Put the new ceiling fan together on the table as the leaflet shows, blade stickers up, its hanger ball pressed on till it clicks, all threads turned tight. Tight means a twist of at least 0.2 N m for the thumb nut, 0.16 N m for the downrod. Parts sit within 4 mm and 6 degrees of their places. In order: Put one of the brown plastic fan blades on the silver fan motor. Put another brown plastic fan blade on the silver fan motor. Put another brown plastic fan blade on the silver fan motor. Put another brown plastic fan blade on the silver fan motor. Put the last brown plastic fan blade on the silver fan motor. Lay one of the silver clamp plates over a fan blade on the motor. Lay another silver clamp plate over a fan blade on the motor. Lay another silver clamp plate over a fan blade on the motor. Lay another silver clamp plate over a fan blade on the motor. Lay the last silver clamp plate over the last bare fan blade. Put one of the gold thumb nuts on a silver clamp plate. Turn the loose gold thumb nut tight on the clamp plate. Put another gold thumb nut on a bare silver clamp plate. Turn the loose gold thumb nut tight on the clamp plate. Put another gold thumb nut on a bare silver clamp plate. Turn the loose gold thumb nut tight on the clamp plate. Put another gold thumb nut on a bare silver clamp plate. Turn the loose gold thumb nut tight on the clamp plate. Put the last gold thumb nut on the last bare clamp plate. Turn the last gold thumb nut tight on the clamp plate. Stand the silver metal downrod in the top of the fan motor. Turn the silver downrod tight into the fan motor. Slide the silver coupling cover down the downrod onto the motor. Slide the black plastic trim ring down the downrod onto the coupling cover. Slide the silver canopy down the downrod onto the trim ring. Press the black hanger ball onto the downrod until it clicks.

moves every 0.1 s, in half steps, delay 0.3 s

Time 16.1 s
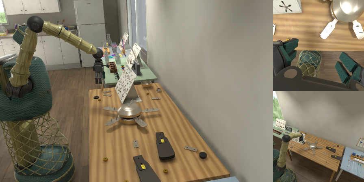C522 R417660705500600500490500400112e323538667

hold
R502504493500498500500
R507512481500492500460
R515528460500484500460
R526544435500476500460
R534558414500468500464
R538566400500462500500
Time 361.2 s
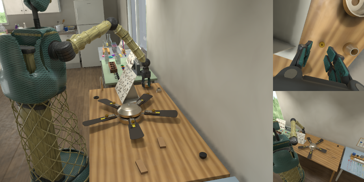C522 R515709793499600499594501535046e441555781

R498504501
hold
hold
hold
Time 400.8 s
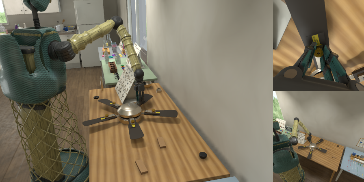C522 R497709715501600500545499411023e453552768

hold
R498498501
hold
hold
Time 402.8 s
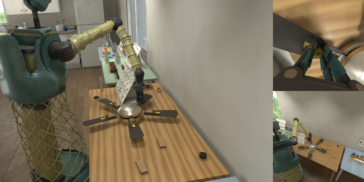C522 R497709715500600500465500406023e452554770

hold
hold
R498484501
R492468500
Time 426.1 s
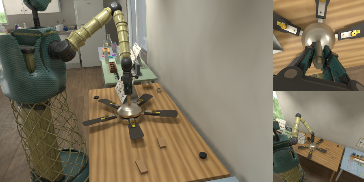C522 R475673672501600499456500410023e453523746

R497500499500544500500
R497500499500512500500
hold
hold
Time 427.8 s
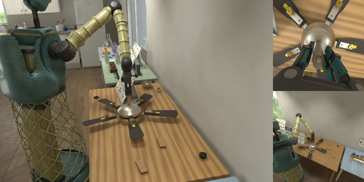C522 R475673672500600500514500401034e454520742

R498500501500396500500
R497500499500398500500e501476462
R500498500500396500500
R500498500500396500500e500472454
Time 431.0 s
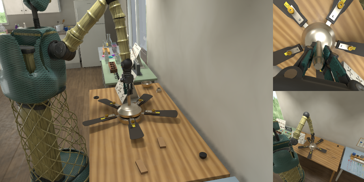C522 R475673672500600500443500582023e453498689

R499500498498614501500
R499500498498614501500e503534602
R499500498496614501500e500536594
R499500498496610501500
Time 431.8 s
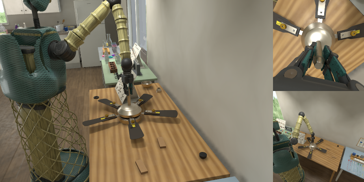C522 R475673672500600501589499546023e454509723

R499500498499604503500
R499500498499604503500e499524536
R497500499500604500500
R497500499500604500500
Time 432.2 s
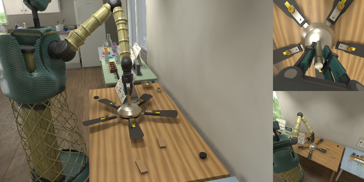C522 R475673672501600500595499470023e454514734

R499500498500604500500e500520525
R497500499500604500500
R497500499500604500500
R497500499501604502500e500516519
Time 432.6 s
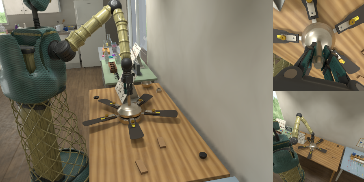C522 R475673672501600500547500412023e454519741

R497500499501602502500
R497500499500602500500e500512513
R497500499500604500500
R497500499500598500500
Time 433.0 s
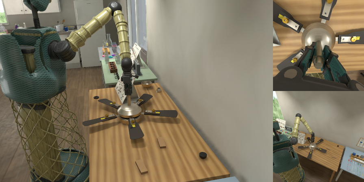C522 R475673672501600500471500404023e454523745

R497500499500562500500
hold
hold
R497500499500500500500
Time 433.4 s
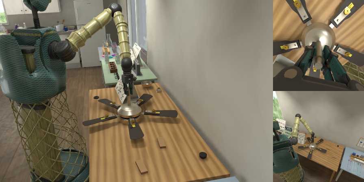C522 R475673672500600500413500450022e453525749

hold
R497500499500500500511
hold
R498498501500492500500
R500498500500456500500e501492491
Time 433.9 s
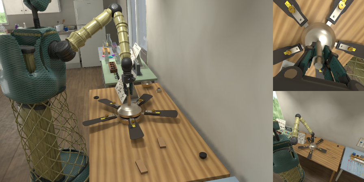C522 R475673672500600500409500459022e453526749

R500498500500418500500
R498500501500402500500e502488485
R498500501500400500500
R498498501500398500500e501484483
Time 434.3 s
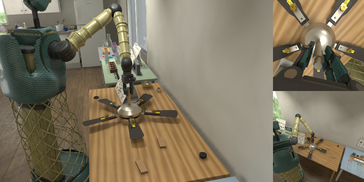C522 R475673672500600500415500447034e453525748

R500498500500398500500
R500500500500398500500e500484481
R498500501500396500500
R498498501500398500500e499480477
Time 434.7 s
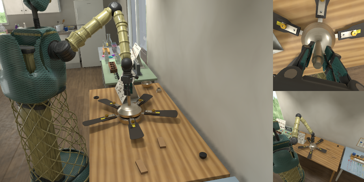C522 R475673672500600500474500403034e454522745

R498498501500400500500
R498498501500398500500
R500500500500398500500e502478468
R500500500499398498500
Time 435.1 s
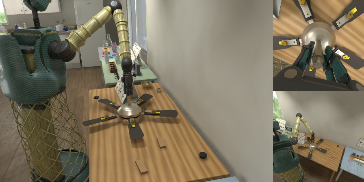C522 R475673672500600500549500413034e454519740

R500498500499398498500
R498498501500396500500e499476458
R498498501500394500500
R498498501500394500500e500470441
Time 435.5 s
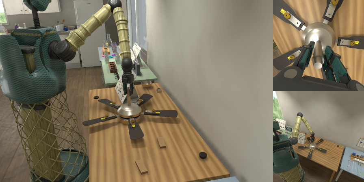C522 R475673672500600500596500471034e454514733

R498500501500392500500
R500500500500390500500e499468425
R500498500500388500500
R498498501500388500500e496470413
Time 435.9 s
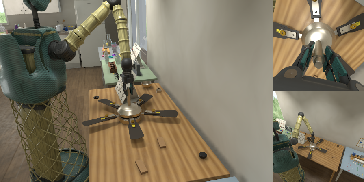C522 R475673672500600500588500548034e454508723

R498498501500388500500
R498498501500390500500
R500500500500390500500
R500500500500388500500
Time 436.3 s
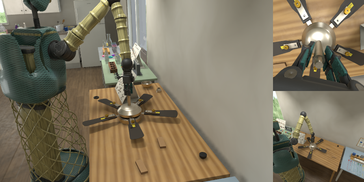C522 R475673672500600500523500597034e454502706

R498500501500388500500
R498498501500390500500
R498498501500390500500
R498498501500388500479
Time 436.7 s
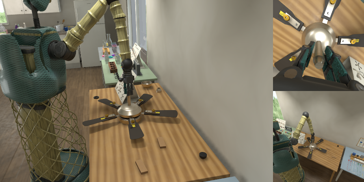C522 R475673672500600500443500582034e453499691

R498500501500418500500
R500500500500464500500
hold
hold
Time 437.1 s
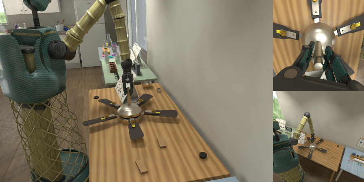C522 R475673672500600500401500512029e452498682

R500500500500530500500e501500502
R500500500500574500500
R500500500500604500500
R500500500498612501500
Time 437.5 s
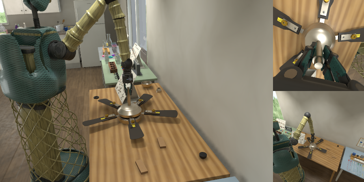C522 R475673672500600500400500496023e452498680

R500500500498612501500
R500500500500614500500e503506549
R500500500499614498500e504508553
R499500498498616501500e506514572
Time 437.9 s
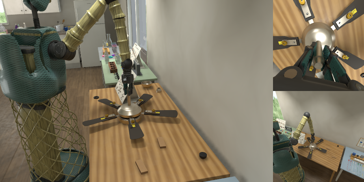C522 R475673672500600500419500558023e453498686

R500500500498614501500
R500500500498612501500
R499500498498614501500e505534608
R500500500496612501500e503536602
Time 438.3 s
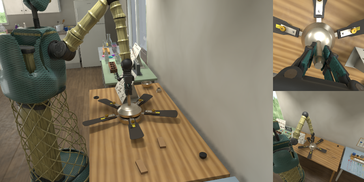C522 R475673672500600501490499600023e454500697

R499500498496610501500
R499500498498610501500e500538586
R499500498498606501500e499536571
R499500498499606503500e498534561
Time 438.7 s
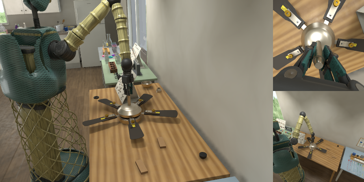C522 R475673672500600501568499573023e454505716

R499500498499608503500e500532554
R499500498499604503500
R499500498499602503500e501526542
R499500498499602503500
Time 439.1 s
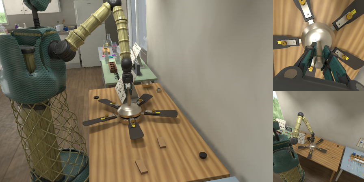C522 R475673672501600501600499501023e454512730

R497500499499602503500e499522530
R497500499498602501500
R497500499500602500500
R497500499500602500500e500518521
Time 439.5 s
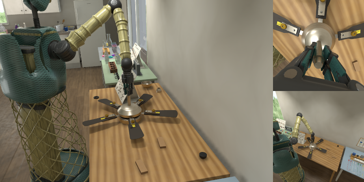C522 R475673672500600500572500431023e454518739

R497500499498600501500
R497500499501602502500e499516517
R498500501501602502500
R497500499498600501500e498512515
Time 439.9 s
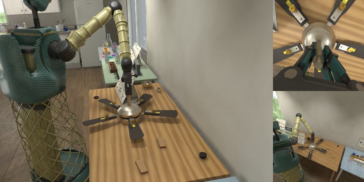C522 R475673672500600500504500400022e454521744

R497500499498602501500
R497500499500590500500
R497500499500552500500
hold
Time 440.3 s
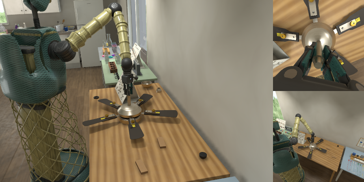C522 R475673672500600500434500425022e454524747

hold
R498500501499500503511
R498500501499494503500
R500500500500458500500
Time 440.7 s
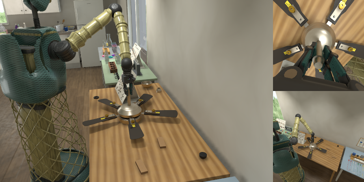C522 R475673672500600500409500459022e454526749

R500498500502418499500e502486485
R498498501500400500500
R498500501500398500500e501484483
R498500501500398500500
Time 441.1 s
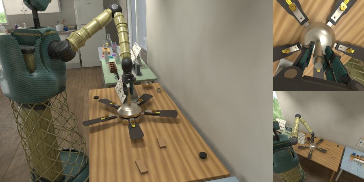C522 R475673672500600500415499447034e454526749

R500498500500398500500
R500498500500398500500e500484481
R498498501500398500500
R498498501500398500500
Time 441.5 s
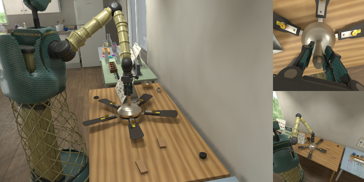C522 R475673672500600500474500403034e454523745

R498500501500398500500e502482472
R500500500500398500500
R499498498500396500500
R500498500502394499500e501476464
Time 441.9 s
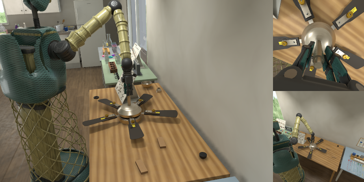C522 R475673672500600500548500412034e454520741

R499498503500394500500e501472456
R498500501500394500500
R497500499500392500500e501472449
R498498501500392500500
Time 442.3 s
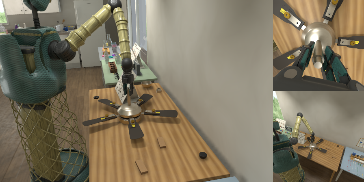C522 R475673672500600500596500472034e454515734

R498498501500390500500e498468434
R498498501500386500500
R500500500500384500500e499466410
R500500500500384500500
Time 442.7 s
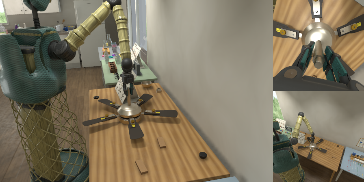C522 R475673672500600500587500550034e454509723

R500498500500384500500e496474407
R498498501500384500500
R498498501500384500500
R498498501500384500500
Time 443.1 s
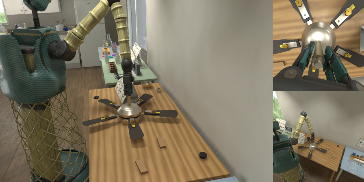C522 R475673672500600500519500598034e454502705

R500500500500384500500
R500500500500382500500
R500500500500392500479
R498498501500432500500
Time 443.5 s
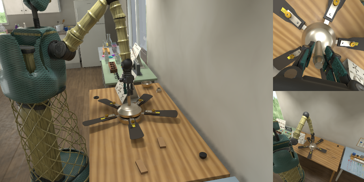C522 R475673672500600500436500577034e453498689

R498498501500476500500
hold
R500498500500510500500
R500498500500550500500
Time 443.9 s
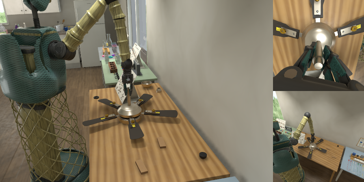C522 R475674672500600500401500514023e453498681

R500498500500594500500
R500498500498616501500e501504544
R500498500498618501500
R500498500498620501500
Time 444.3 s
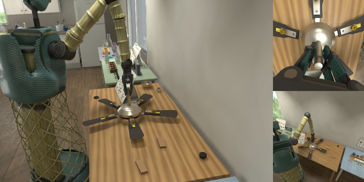C522 R475674672500600500404500527023e453498682

R500498500498620501500
R500498500498620501500
R500498500497618499500e505522591
R499498498497618499500e503528596
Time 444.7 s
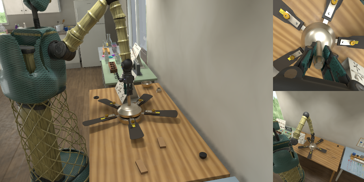C522 R475674672499600500458499591023e453499692

R499498498498618501500e501534602
R500498500496616501500e500538601
R500498500496610501500
R499498498496608501500e499536578
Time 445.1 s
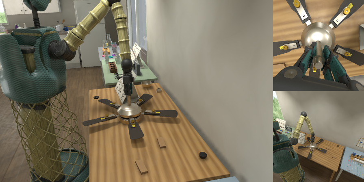C522 R475674672500600501543499590023e455504709

R499498498498608501500
R499498498499606503500
R500498500499606503500e496532554
R498498501498606501500
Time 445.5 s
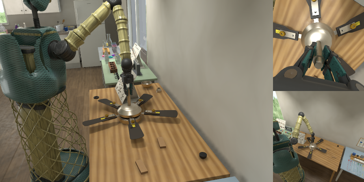C522 R475674672500600501596500528023e455510726

R497500499498606501500e497524539
R500500500498604501500
R498500501498602501500e499520530
R497500499498602501500
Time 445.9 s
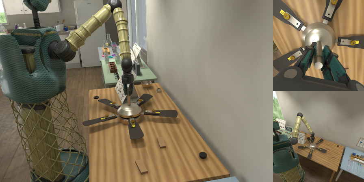C522 R475674672500600500587500451023e454516736

R499500498500600500500
R498500501500602500500
R498500501498602501500e497514518
R500500500501604502500
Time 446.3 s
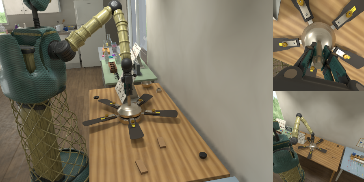C522 R475674672500600500528500404023e454521742

R498498501502460499500
hold
R498500501499436498500
hold
